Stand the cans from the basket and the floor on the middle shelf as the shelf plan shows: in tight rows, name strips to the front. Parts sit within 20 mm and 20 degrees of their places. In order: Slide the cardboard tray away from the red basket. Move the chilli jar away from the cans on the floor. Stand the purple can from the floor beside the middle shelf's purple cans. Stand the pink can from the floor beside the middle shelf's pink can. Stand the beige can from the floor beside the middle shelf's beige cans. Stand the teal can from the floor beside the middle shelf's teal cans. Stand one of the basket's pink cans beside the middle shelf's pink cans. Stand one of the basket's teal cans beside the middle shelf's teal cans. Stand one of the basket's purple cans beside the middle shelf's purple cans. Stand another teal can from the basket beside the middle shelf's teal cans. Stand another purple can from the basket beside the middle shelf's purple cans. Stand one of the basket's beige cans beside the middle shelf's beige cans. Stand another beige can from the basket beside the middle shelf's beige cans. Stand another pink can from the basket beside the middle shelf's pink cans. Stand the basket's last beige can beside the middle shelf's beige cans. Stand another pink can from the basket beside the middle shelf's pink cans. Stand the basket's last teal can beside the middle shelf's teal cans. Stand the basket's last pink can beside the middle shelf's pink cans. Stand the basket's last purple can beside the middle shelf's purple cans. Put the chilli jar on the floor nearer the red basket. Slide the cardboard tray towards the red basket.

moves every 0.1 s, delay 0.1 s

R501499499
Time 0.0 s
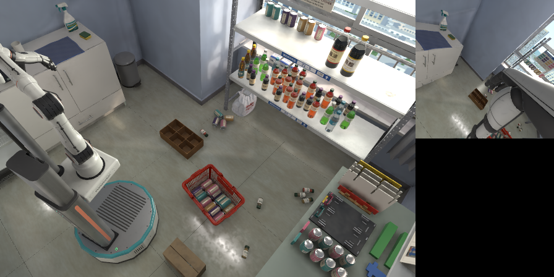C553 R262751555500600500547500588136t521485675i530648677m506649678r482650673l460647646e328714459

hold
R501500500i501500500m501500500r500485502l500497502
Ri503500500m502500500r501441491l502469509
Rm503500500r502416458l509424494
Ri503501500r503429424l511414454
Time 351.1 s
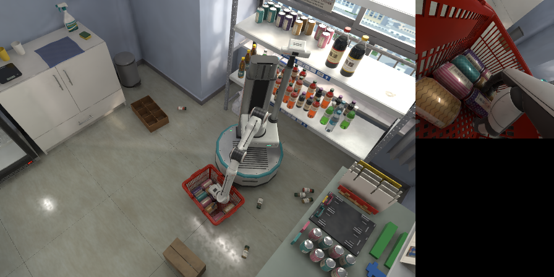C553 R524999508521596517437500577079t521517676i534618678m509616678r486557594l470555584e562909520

R505511494i500498500
R505509494
R505507495
R504505495499500500500
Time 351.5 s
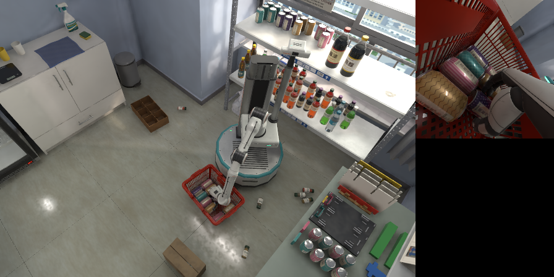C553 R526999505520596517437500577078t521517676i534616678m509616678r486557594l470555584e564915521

R503505496
R503506497
R503506497i500497500m500497500
R502505496i500492500m500492500
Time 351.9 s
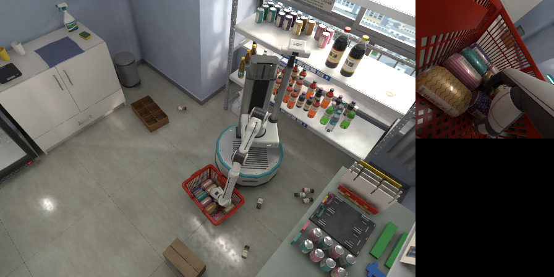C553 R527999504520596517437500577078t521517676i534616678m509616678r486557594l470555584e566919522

R502505497i500488500m500488500
Ri500488500m500498500
R501500499t500506500i500499500m500500499
Rt501517499i499498499m500496499r500500497l500501497
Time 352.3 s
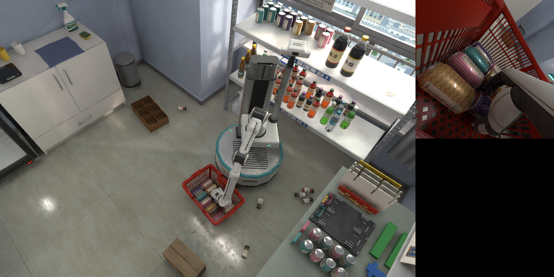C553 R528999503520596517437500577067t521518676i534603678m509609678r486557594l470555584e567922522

R500499500t501528496i499493498m500488497r500500496l501500496
Rt502531494i499486497m500485496r500500496l501501496
Ri499486497r500500496l501501496
Rt501530494i499483497m500483496r500500496
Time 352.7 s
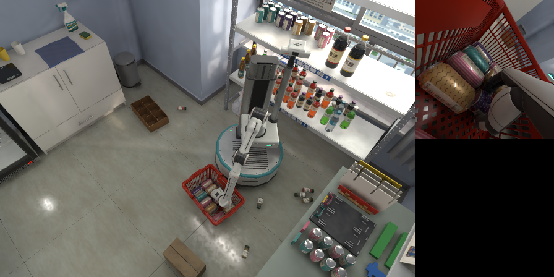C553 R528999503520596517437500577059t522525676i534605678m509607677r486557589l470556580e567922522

Rr500500496l500501497
Rr500501496l500501497
Ri498485497r499501496l500501497
hold
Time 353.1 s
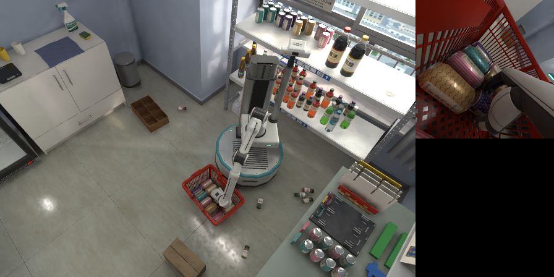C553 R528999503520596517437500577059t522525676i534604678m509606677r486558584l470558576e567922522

R500499499r499501496l500501497
hold
hold
R500491500t502531494m499484496r500502499l500501499
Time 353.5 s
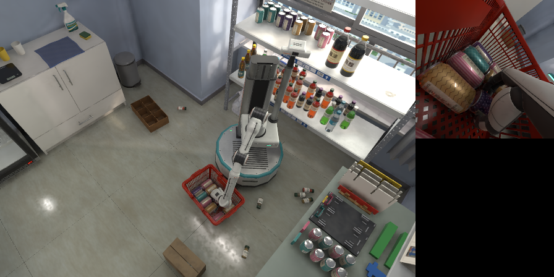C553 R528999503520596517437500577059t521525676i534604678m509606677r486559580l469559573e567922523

R500483500
R500477499
R500473500
R498463499
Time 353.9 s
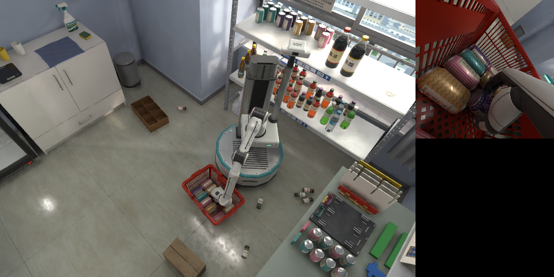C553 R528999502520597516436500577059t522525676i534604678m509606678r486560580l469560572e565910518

R497454499
R497447498
R497444499
R497444499
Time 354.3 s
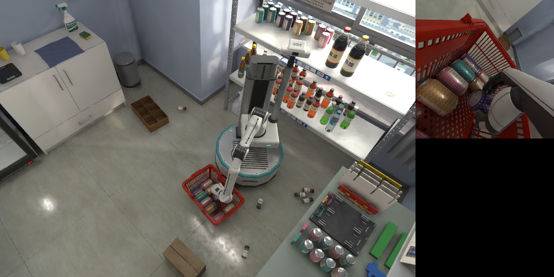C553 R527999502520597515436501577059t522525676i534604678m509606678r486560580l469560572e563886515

R498448498
R501451494502499498500
R506453491502498496500
R512454486501498495500
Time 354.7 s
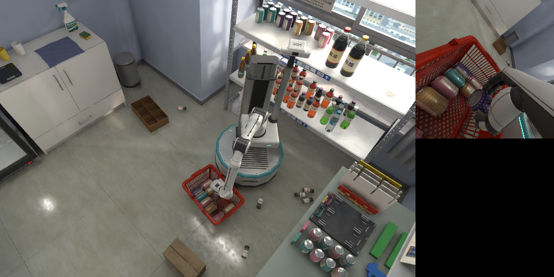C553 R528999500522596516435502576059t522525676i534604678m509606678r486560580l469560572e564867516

R517454482501497494500
R522457479501495492500
R525457477500494491500
R528459477499495490500
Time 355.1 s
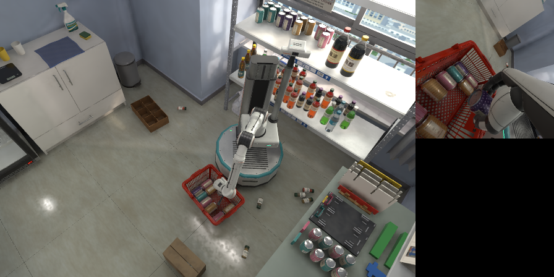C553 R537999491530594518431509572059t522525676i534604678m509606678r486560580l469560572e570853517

R530460476499494489500
R532462477499493489500
R533464477499494488500
R535464477498494488500
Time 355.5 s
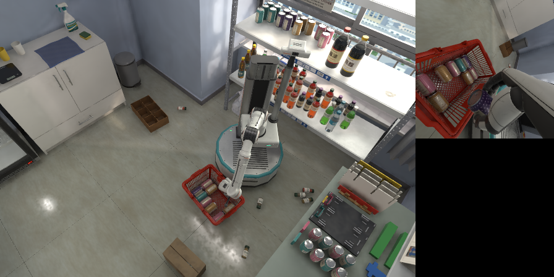C553 R552983481543588520427521565059t522525676i534604678m509606678r486560580l469560572e577844519

R535465478497493488500
R536465480497492488500
R536466481497493488500
R538465481497493487500
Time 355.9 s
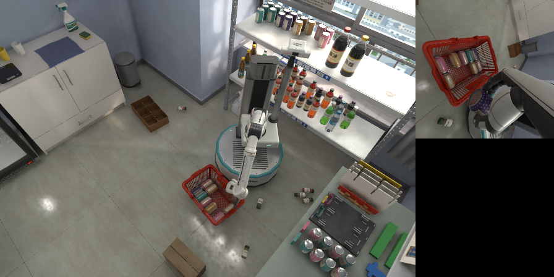C553 R568967472554581521425536555059t522525676i534604678m509606678r486560580l469560572e583836521

R537465482497492487500
R537466484496492487500
R538465485496492487500
R538465487496492488500
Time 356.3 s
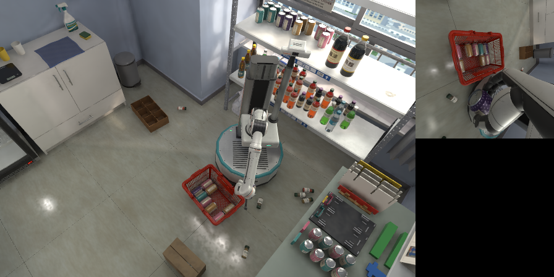C553 R586952465565572525426552543059t522525676i534604678m509606678r486560580l469560572e588831524

R539464487496491487500
R538464488495491487500
R538464490495491487500
R539462492495491487500
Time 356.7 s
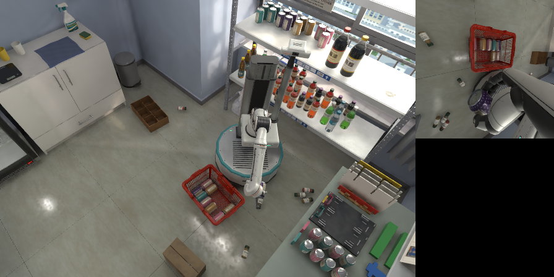C553 R603936460573561530432567529059t522525676i534604678m509606678r486560580l469560572e593826527

R538463493495491487500
R538462494495491487500
R537462495495491487500
R537461497495490487500
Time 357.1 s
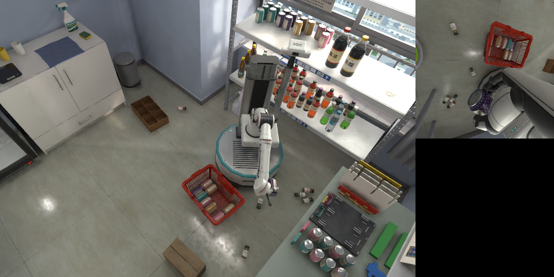C553 R621919458578550537442581513059t522525676i534604678m509606678r486560580l469560572e598822530

R536461499494490487500
R537459501494490487500
R536459502494490487500
R535459503494490487500
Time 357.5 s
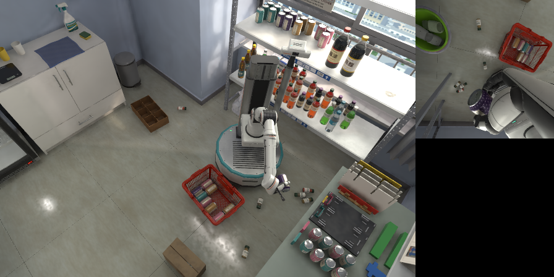C553 R637902458580539546457590497059t522525676i534604678m509606678r486560580l469560572e601818534

R534459505494490487500
R534457507494490486500
R532458508494490487500
R530459510493490487500
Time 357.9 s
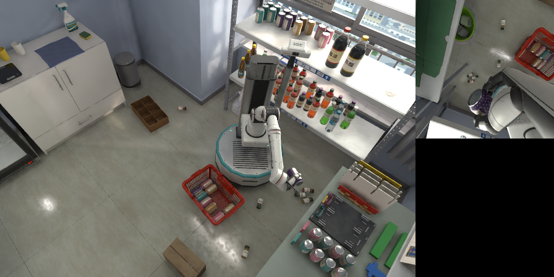C553 R652883461578529555476596483059t522525676i534604678m509607678r486560580l469560572e605815538

R531458512493489487500
R529459513493490487500
R527459513493490487500
R525458515494490487500m499483495r500501499
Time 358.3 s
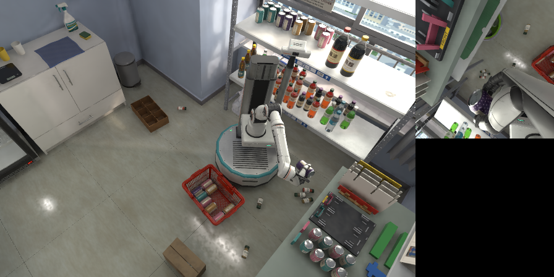C553 R666865467573522565499595469059t521525676i534604678m509607678r486560580l469560572e608811542

R525459517494490488500
R524459518493490487500
R522458519493490487500
R521458521493489487500
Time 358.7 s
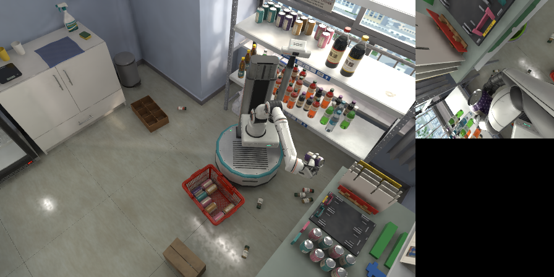C553 R676847475565517574522589461059t521525676i533604678m508606678r486561579l469560572e610809546

R519459522493490487500
R518460523493490487500
R517460524493490487500
R515461524493490488500
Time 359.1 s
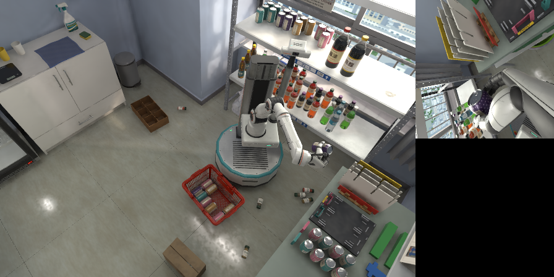C553 R684830486555515582545578456059t521525676i533604678m508606678r486561579l469560572e612806551

R513461525493490488500
R512460527493490487500
R511462528493490487500
R509462528493490487500
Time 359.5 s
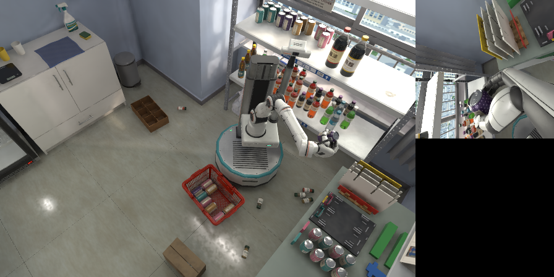C553 R690813497544516588565562456059t521525676i533604678m508606678r486561579l469560572e613804555

R508462529494490487500
R506462531494491487500
R504464531493491487500
R503464532493490486500
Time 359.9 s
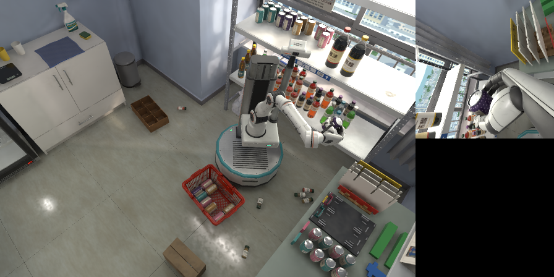C553 R693797511534518592582543462059t521525676i533604678m508606678r486561579l469560572e613802560

R502465531494490487500
R500465533494491487500
R498466533494491487500
R497469532494491487500
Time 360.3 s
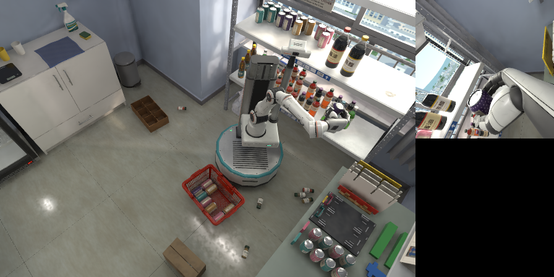C553 R693783525524523594593522471059t521525676i533604678m508606678r486561579l469560572e613800565

R497471530494492488500
R496477524496494490500
R496483517498495493500
R497492508
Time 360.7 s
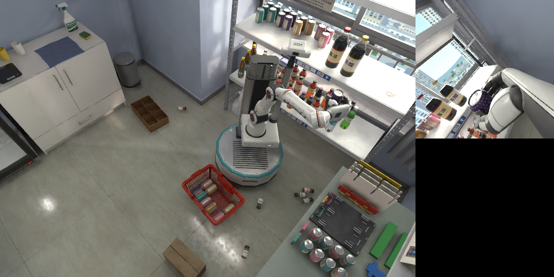C553 R692773536518527595598506480059t521525676i533604678m508606678r486561579l469560572e613798569

hold
R498499500500500500500
hold
B500500501
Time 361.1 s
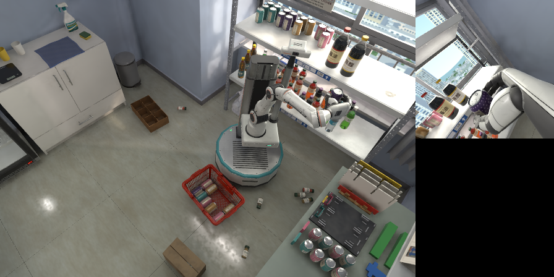C553 R691773536517527595598505481059t521525676i533604678m508606678r486561579l469560572e613798569

B496498505
B490494513
B482489522
B475484532
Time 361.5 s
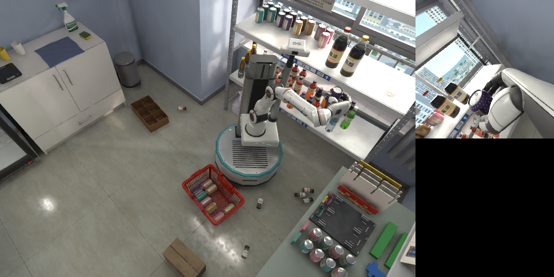C553 R692773543514526595599505484059t521525676i533604678m508606678r486561579l469560572e612798574

R499498503 B468480541
B462476548
B457472555
B453469561
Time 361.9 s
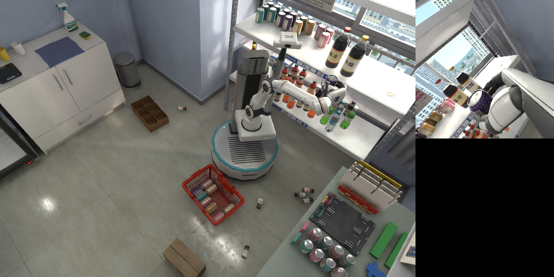C553 R690773573500526596600505499059t521525676i533604678m508606678r486561579l469560572e607798592

B449466568
B447464571
B444462574
B442461576
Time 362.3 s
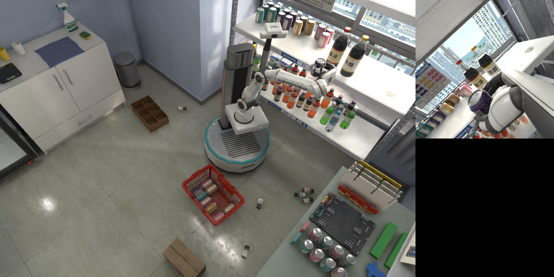C553 R681773616479526594598506520059t521525676i533604678m508606678r486561579l469560572e595799616

B443462575
B443461575
B445463572
B447464570
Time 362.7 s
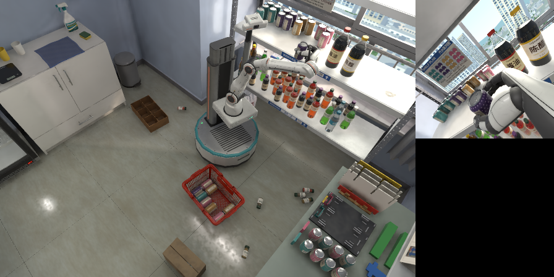C553 R660773658458527587591505542059t521525676i533604678m508606678r486561579l469560572e577798639

B450467566
Rt504531494i499486498m500482494 B454470560
B458473555
B464477546
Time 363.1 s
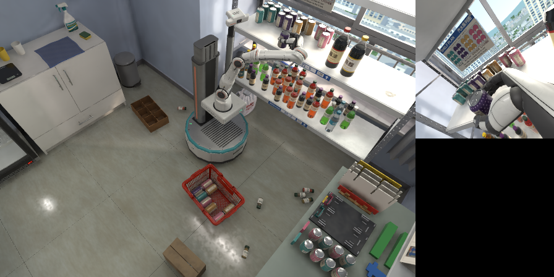C553 R636773689443527577581505558059t521525677i533604678m509606678r486561579l469560572e558798654

B471481538
B477485531
B484490521
B491495511
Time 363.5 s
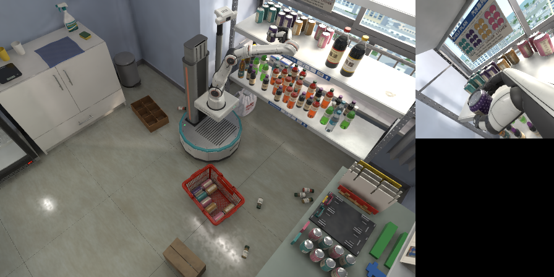C553 R622773702436527572575505566059t522525677i533604678m509606677r486561579l469560572e548798660

hold
hold
hold
hold
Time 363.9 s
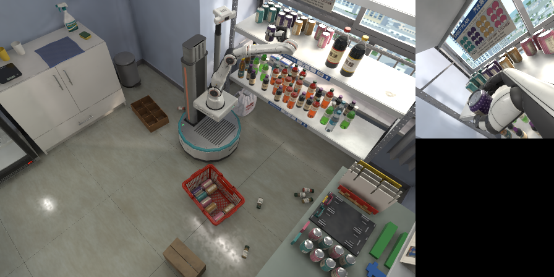C553 R621773703435526571575505566059t522525677i533604678m509606677r486561579l469560572e547798660

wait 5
R498499500
hold
hold
hold
R498499500
hold
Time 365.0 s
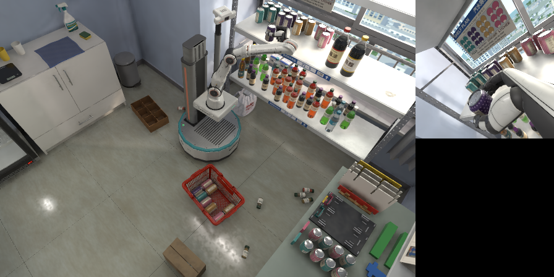C553 R621773703435526571575505566059t522525677i533604678m509606677r486561579l469560572e547798661

R498498500500501500500
R498498499
R497499499
hold
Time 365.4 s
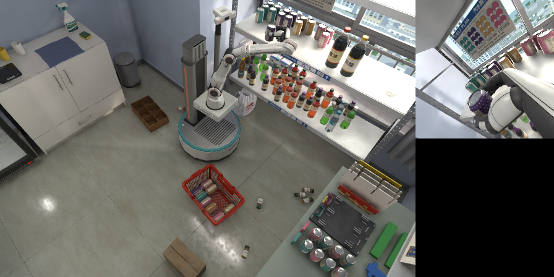C553 R621773703436526572576506565059t522525677i533604678m509606677r486561579l469560572e546798661

hold
R499499500
hold
R498499500
hold
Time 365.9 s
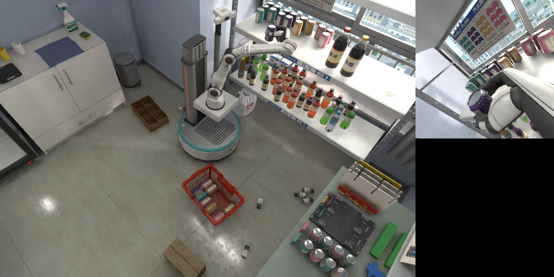C553 R621773703436526572576506565059t522525677i533604678m509606677r486561579l469560572e546798661

hold
R498498500
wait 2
R499499500
hold
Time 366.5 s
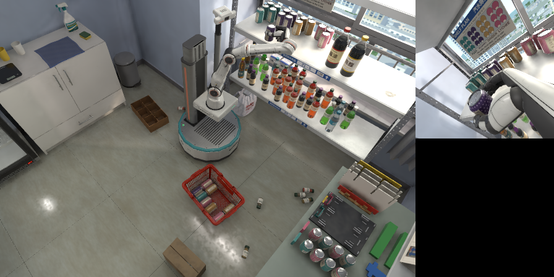C553 R621773703436526572576506565059t522525677i533604678m509606677r486561579l469560572e545798661

hold
hold
R500499501
R505499506
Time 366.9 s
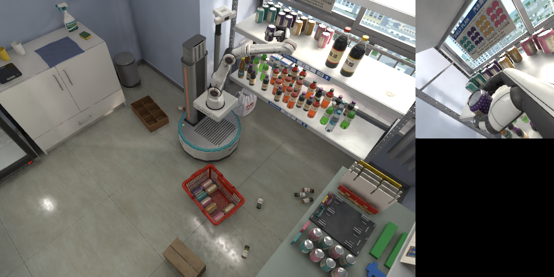C553 R621774704436526572576506565059t522525677i533604678m509606677r486561579l469560572e546798661

R511500512
R519502520t502531493
R525503527500501500500
R528505530
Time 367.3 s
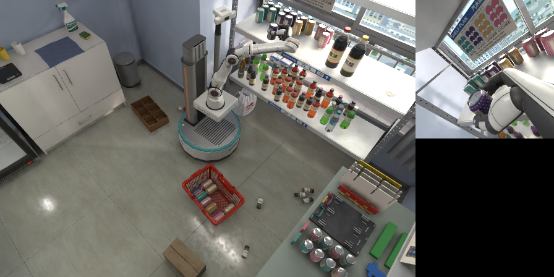C553 R629775712435527571575506566059t521525676i533604678m509606677r486561579l469560572e553800662

R527507529
R527510528
R526511527
R520508521
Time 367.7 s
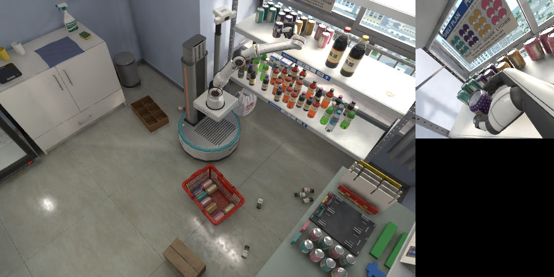C553 R642779725435527571575506566059t521525676i533604678m509606677r486561579l469560572e565806664

R513505514
R505502507
hold
hold
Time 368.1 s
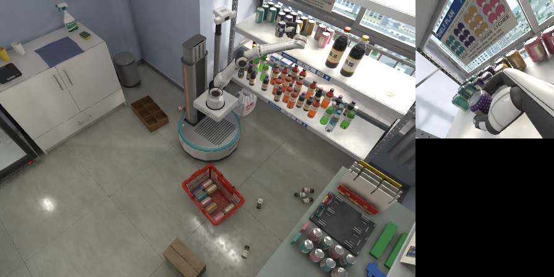C553 R646781729436527572575506565059t521525676i533604678m509606677r486561579l469560572e568807665

hold
R499498499
hold
R499500504
R499503512
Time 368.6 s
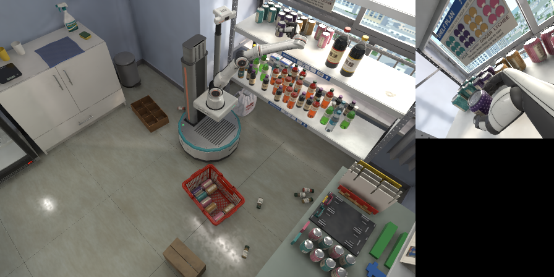C553 R646781729436527572576506565059t521524676i533604678m509606677r486561579l469560572e567807665

R500506521
R500508526
R500508527
R500507524
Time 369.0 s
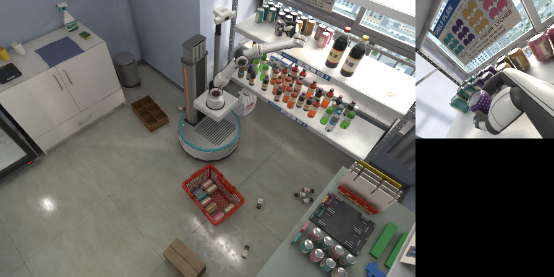C553 R647785738436526572575506565059t521524676i533604678m509606677r486561579l469560572e566806669

R499506519500501499500
R499506514
R498505509
R498506505
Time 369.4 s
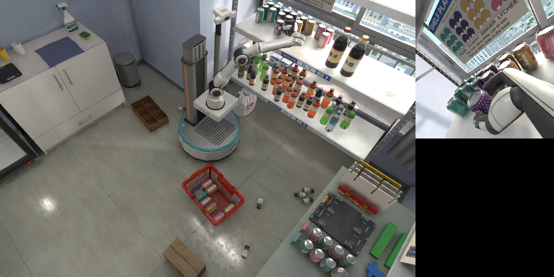C553 R647788746436527572576505565059t521525676i533604678m509606677r486561579l469560572e565806671

R497506502
R498506501
R498504501
hold
